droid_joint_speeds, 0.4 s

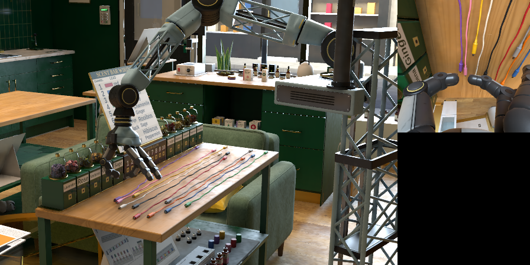R joints -27 70 38 83 -41 38 -123, 510 629 956, -12 16 -98, -94 -32 7, 17, tips 0 -22 158, 30 124 157, 0 19 160, -30 124 157. Torso joints 753. Base. Camera -1014 1937 1569, 65 -73 -22, -74 -67 2

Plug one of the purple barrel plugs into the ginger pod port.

[-0.01, 0.03, 0.00, -0.04, 0.00, 0.01, -0.02, 0.89, 0.000, 0.000, 0.000, 0.000, 0.000, 0.000, 0.000, 0.000, 0.000, 0.000, 0.000, 0.000, 0.000, 0.000, 0.000, 0.000]
